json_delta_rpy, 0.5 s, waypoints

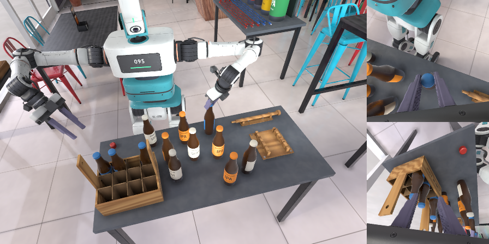R 452 -253 297, 18 55 -82, -94 33 1, 48. L 237 327 209, -32 -27 -91, -65 76 0, 29. Base. Camera 1031 239 936, -68 -5 -73, 1 100 -7

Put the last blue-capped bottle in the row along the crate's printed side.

{"right": {"position": {"x": 0.0, "y": 0.0, "z": 0.1}}, "left": {"position": {"x": -9.3, "y": -35.1, "z": 58.3}, "rotation": {"roll": 0.0, "pitch": -0.3, "yaw": 2.4}, "grip": 0.00}, "base": {"forward": 0.0, "left": -0.1, "turn_left": 0.0}}
